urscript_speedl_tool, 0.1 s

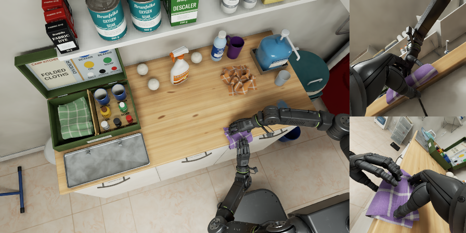R 341 1162 372, -2 100 0, -99 -2 -12, 80, tips 13 -7 104, 18 86 105, 3 84 106, -11 88 103, -25 84 88. L 355 1181 325, -12 4 99, 1 100 -4, 70, tips 13 2 104, 18 -80 106, 4 -80 105, -11 -81 102, -23 -80 90. Base. Camera 2077, 1 93 37, 100 -1 0

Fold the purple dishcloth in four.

speedl(in_tool([0.000, 0.000, 0.000, 0.00, 0.00, 0.00]), a=5) # right
rq_move(0) # right
set_thumb([0.000, 0.000, 0.000]) # right
set_index([0.001, -0.020, 0.006]) # right
set_middle([0.000, 0.022, -0.005]) # right
set_ring([0.000, 0.000, 0.000]) # right
set_little([0.000, 0.000, 0.000]) # right
speedl(in_tool([0.000, 0.000, 0.000, 0.00, 0.00, 0.00]), a=5) # left
rq_move(33) # left
set_thumb([0.000, 0.000, 0.000]) # left
set_index([0.000, 0.000, 0.000]) # left
set_middle([0.000, 0.000, 0.000]) # left
set_ring([0.000, 0.000, 0.000]) # left
set_little([0.000, 0.000, 0.000]) # left
set_base([0.000, 0.000, 0.00])
